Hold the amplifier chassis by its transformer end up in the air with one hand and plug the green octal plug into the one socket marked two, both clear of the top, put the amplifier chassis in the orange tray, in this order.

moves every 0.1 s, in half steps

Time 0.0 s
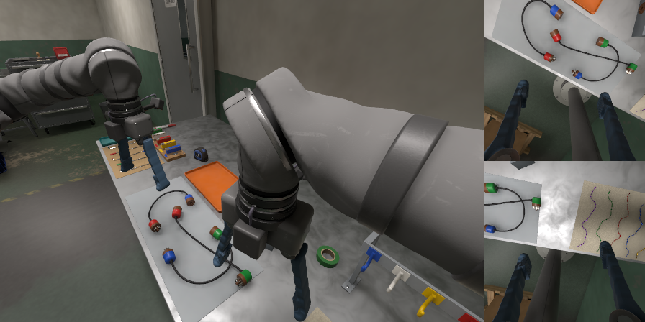C533 R506585294500600500584500446124e558523229 L439584359500600500584500446124e360540374

R500500500500500500460 L500500500500500500460
R499494506500500502460 L506506496500500500460
R495484512502500506460 L515514491502502498460
R490466529505502514500 L535530481504504496460
R486446545510502523460 L554546469505508494460
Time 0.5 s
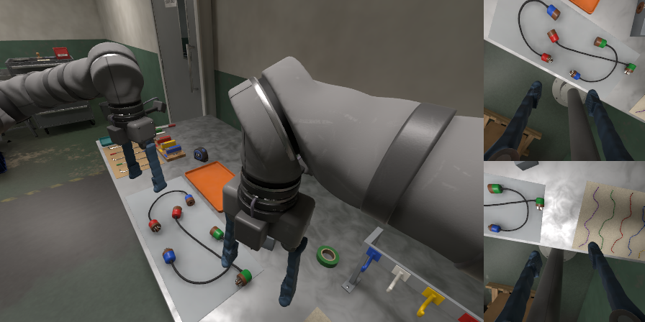C533 R506582297496600501584504446076e558523229 L442586357501600501584500445074e361541374

R483428564513502533465 L575562458507510493467
R478410576515502541500 L590578448509512491500
R475398586518504545500 L601586441511512489500
R473390591520504547500 L605590439511514487500e604562501
R472388593520504547500 L607592437511514487500e608566495
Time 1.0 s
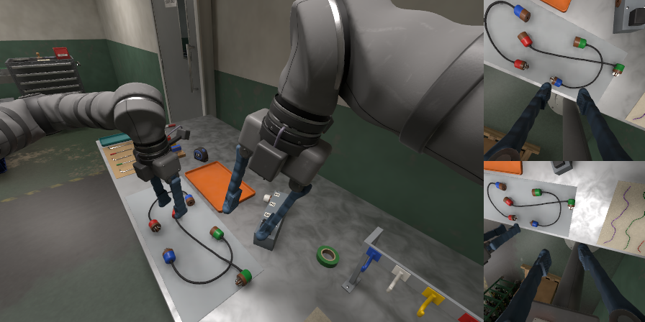C533 R501565312471595512578531446050e558524232 L459601347507600507579499439048e378549376

R474388593520504548500 L609592437511514487500e609566489
R474388595520504548500 L609592437511514487500e611562483
R474386595520504548500 L609592437511514489500e611548479
R474386593518504549500 L609592437513514489500e610532475
R474386593518502549500 L609592437513514489500e612518471
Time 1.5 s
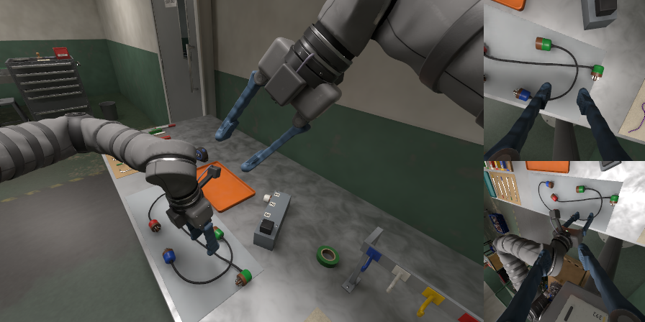C533 R496543329444579523563559450050e555526240 L480619335514598514573499432048e399559373

R475392588518502547500 L603588439513514489500e608510467
R477400582518502545500 L596582444511512489500e601500465
R480416570515504537500 L580568453509510489500e586490469
R484436551510504529500 L563552465507508491500e566490472
R491458535508502519500 L540534479
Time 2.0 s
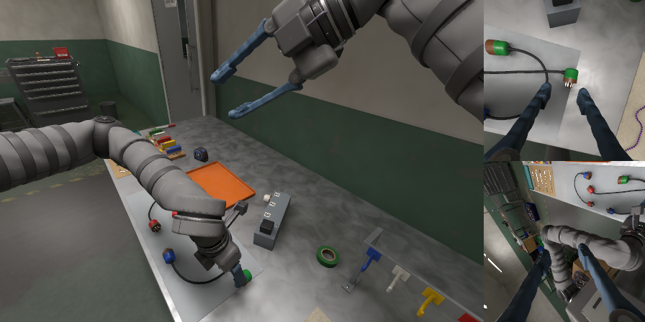C533 R492526343426560530545577455050e550528251 L496633326520596519568500427048e418559367

L523518490
L510508495
hold
hold
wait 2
L502506502
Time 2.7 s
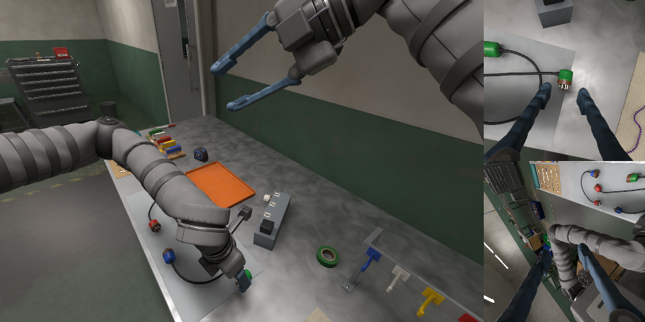C533 R492525345424557531542579456050e549529252 L498634325521596520568500426048e421559365

L502514504
L506524505502500500500e504502498
L509532507e508496497
L511540509502500498500e510500495
L511544511502500498500e506512496
